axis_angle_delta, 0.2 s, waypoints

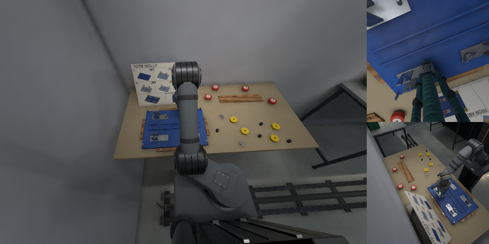R 550 133 39, 0 0 -100, -36 93 0, 41. Base. Camera 11 164 734, 56 -4 -83, -6 -100 0

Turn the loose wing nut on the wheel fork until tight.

position: 0.0 0.0 0.0; rotation: 0.00 0.00 1.00 10.2; gripper: 4.2
base: 0.0 0.0 0.0
